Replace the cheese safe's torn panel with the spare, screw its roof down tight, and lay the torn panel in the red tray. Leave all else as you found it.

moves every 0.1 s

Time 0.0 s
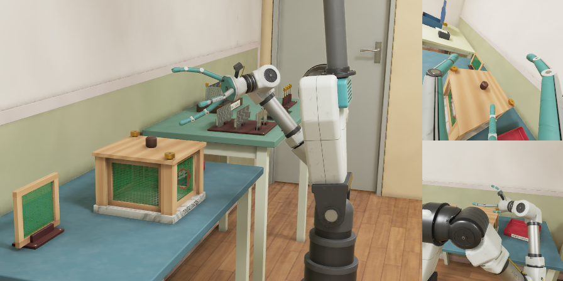C513 R481584736415516450449499586175t500404700i583548700m417548700e596644768

R501499498
R501496498
R501489498e505489502
R502479498e508477504
R502470498501500501500e510468505
R502465498e508464508
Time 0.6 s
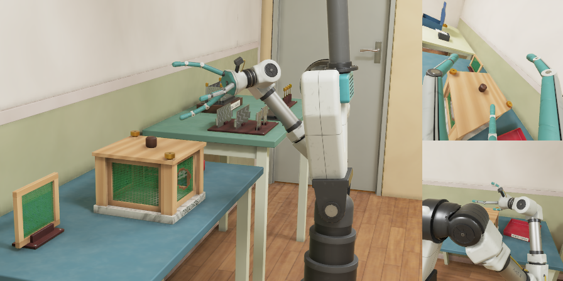C513 R481578735415515450449499586175t500404700i583548700m417548700e597637770

R500468499e506466506
R500471499e506469504
R500473499e506471501
R500474498e507471501
R500475499e508471501
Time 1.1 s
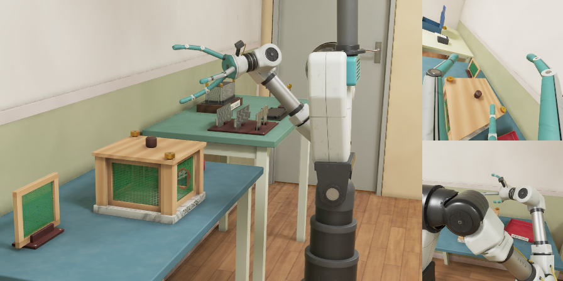C513 R481566735415515450449498586175t500404700i583548700m417548700e599623773

R500481499500500499500e510474498
R500489499e510482497
Re507491497
hold
hold
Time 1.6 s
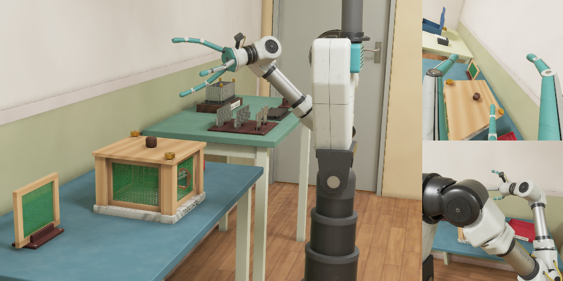C513 R481562736415516450449499586175t500404700i583548700m417548700e602616772

hold
hold
B502504500
B508514500
R499498497500500500500 B515528500
